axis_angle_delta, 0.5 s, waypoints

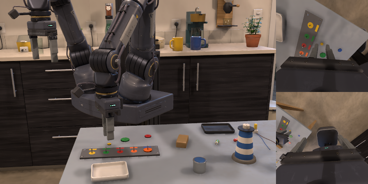R 436 89 253, 0 0 -100, 0 -100 0, 110. L 410 368 36, 0 0 -100, -42 -91 0, 26. Camera 943 979 374, -72 -65 -25, -67 74 -2

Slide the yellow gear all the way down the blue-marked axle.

right position: 0.0 0.0 0.0
left position: 0.0 0.0 -2.3; rotation: 0.43 0.91 -0.01 0.4
